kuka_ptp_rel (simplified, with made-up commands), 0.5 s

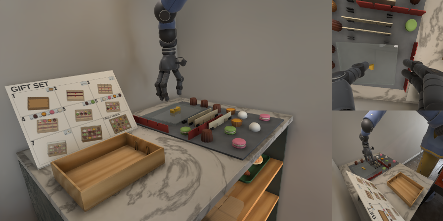R joints 28 129 -83 94 -39 30 34, 101 -1022 1006, 0 0 -100, 79 62 0, 88, tips 0 -61 177, 15 49 178, -15 49 178. Torso joints 727. Base. Camera 308 -107 1225, -18 -94 -30, -98 21 -6

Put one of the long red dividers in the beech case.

PTP_REL {A1 -1.90, A2 -6.75, A3 8.87, A4 1.24, A5 -4.66, A6 -6.13, A7 10.00}
GRIP(48.9)
SET_thumb({thumb_x 0.0, thumb_y 15.2, thumb_z 0.0})
SET_index({index_x 0.0, index_y -18.1, index_z 0.1})
SET_middle({middle_x 0.0, middle_y -18.1, middle_z 0.1})
SET_base({forward -0.1, left 0.0, turn_left -0.05})
